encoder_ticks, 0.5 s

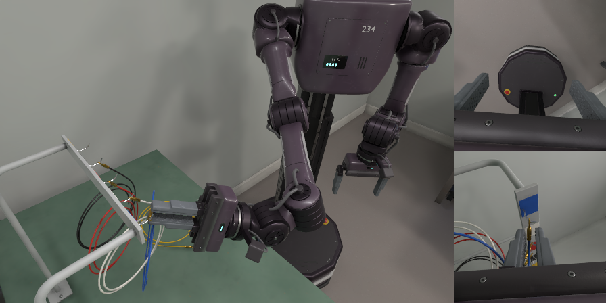R joints 55 -11 18 37 70 40 95, 686 -433 366, 24 -90 35, -29 28 91, 13. L joints -4 2 -32 119 -1 -115 32, 356 48 119, 0 0 -100, 0 -100 0, 110. Torso joints 793. Camera 1001 -313 741, -79 -3 -61, -5 100 2
2674,1928,2248,2465,2842,2506,3129,13,2006,2069,1689,3407,2037,740,2416,110,793

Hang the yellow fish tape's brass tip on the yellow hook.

2665,1920,2242,2477,2848,2505,3128,22,2006,2069,1689,3408,2037,740,2416,110,793
